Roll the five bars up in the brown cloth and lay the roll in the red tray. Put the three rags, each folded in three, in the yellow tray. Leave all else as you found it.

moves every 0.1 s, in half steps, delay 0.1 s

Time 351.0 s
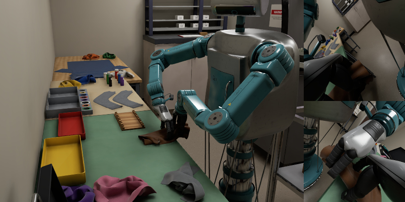C519 R516649569501600498532498405075t515502624i521592625m504591626e512577659 L532646574500600500528500404021t516470624i521435625m504432626e557603482

hold
L501502498m500502499
hold
L500502498
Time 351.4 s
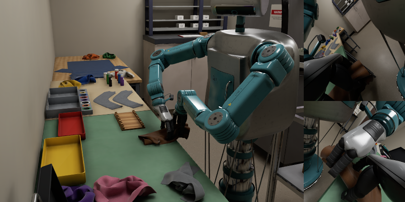C519 R516649569501600498532498405075t515502624i521592625m504591625e512577659 L532646574500600500528500404021t516470625i521436625m504434626e557603482

hold
hold
Rm500500501
hold
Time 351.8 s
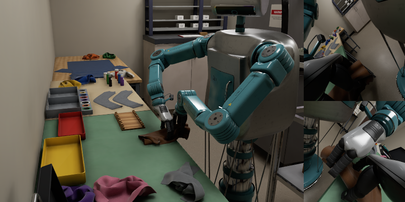C519 R516649569501600498532498405075t515502624i521592625m504592625e512577659 L532647574500600500528500404021t516470625i521436625m504434626e557603482

L500498500t499500500
L500496500t499501500i500499500
L498494500
L498492500
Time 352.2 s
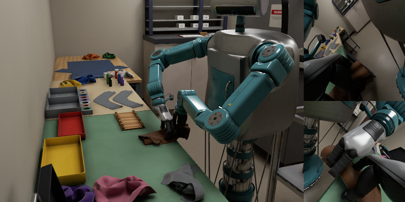C519 R516649569501600498532498405075t515502624i521592625m504592626e512577659 L532646574500600500528500404022t515471625i521435626m504434626e557603482

L500492500i500501500
L500492500t500498499
L500494500m500503500
Rm500499499 L500494500t500498500i500502500m500503499
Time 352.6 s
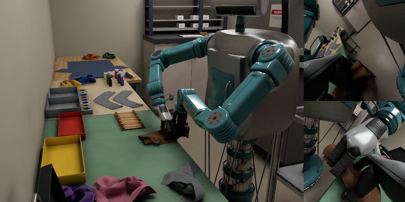C519 R516649569501600498532498405075t515502624i521592625m504592626e512577659 L531645574500600500528500404022t515471624i521435626m504434626e557602482

L500494500t500496499i500503499
L500492500t501491498i500506498m500504498
L500492500t501486496i500509497m500505498
L498494499t501486496i499509498m500506498
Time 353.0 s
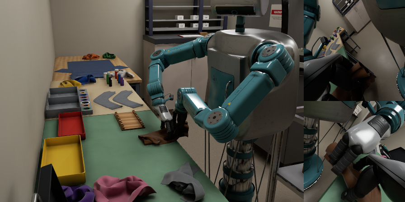C519 R516649569501600498532498405075t515502624i521592625m504591625e512577659 L531643574500600500528500404012t516465623i521440624m504436625e556602482

L498494499t501490497i499507498
L500492500m500504499
Rm500499501 L500492500t500495499i500504499
L500492500t500497499i500503499
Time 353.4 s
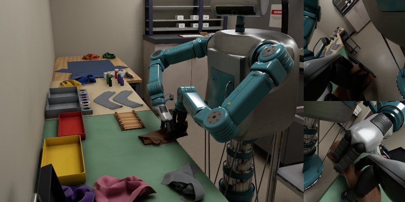C519 R516649569501600498532498405075t515502624i521592625m504592625e512577659 L531642574500600500528500404002t516459622i520444624m504440624e556601481

Lt500499500i500502500m500502500
Lt500501501i500501500m500501500
Lt500503501i500500501
hold
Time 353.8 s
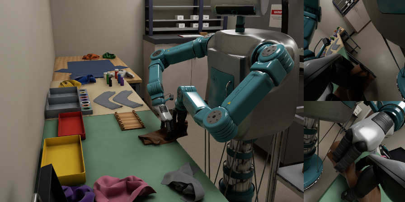C519 R516649569501600498532498405075t515502624i521592625m504592626e512577659 L531642574500600500528500404004t516461623i521444624m504440625e556601481

Li500499501
Lt500501501
Lm500501500
Rm500498499 Lt500501501
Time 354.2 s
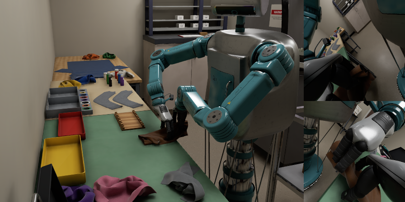C519 R516649569501600498532498405075t515502624i521592625m504592626e512577659 L531642574500600500528500404008t516464624i521443625m504439625e556601481

Lm500502500
hold
Lt500499500
hold
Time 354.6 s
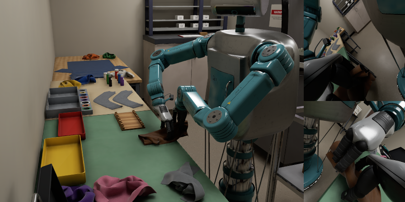C519 R516649569501600498532498405075t515502624i521592625m504591625e512577659 L531642574500600500528500404009t515465625i521443625m504439626e556601481

Rt500502500i500499500m500497500
Rt500503500m500499500 Lm500503499
Rt500508500i500496500m500497500
Rt500502500i500498500
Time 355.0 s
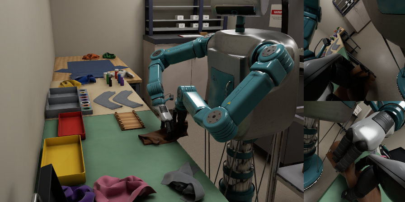C519 R516649569501600498532498405072t515504624i521591625m504591625e512577659 L531642574500600500528500404008t516465625i521443625m504439626e556601481

Rt500505500i500496500 Li500501500
Rt500509500i500493500m500494500
Rt501514500i500491500m500493500
Rt501512499i500490500m500492500
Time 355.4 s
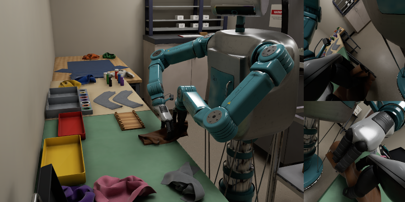C519 R516649569501600498532498405062t515512624i521587625m504589625e512577659 L531642574500600500528500404008t516464625i521443625m504440626e556601481

R499502502t501513498i499488499m500491499
Rt500509498i499488499m500491499
Rt500504500i500491500
Rt499500501i500494500
